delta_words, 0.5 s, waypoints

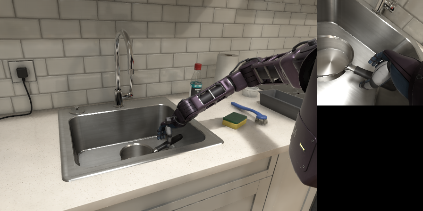R 38 489 796, -15 98 -12, -48 3 88, 57, tips 12 4 105, 18 73 106, 3 74 105, -11 74 102, -23 80 90. Camera 581, 1 38 92, 100 -3 0

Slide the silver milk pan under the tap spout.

R left 5 down 44 near 4 tipaway 0 close 40t500520500i500478500m500477500r500477500l500478502
